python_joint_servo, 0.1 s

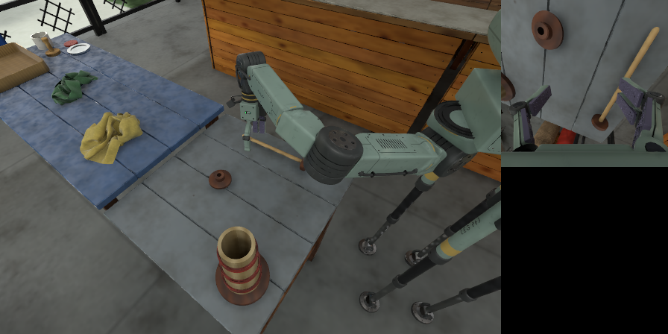R joints -38 107 87 91 78 104 -48, 746 -36 128, -5 21 -98, -9 -98 -20, 107. Torso joints 557. Base. Camera 583 559 736, 18 -61 -77, -97 -25 -4
arm.servo_j([-0.660, 1.864, 1.519, 1.584, 1.357, 1.815, -0.843])
arm.gripper.move(0.107)
torso.move(0.557)
base.move(0.000, 0.000, 0.000)

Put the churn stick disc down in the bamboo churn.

arm.servo_j([-0.516, 1.830, 1.556, 1.429, 1.309, 1.810, -0.682])
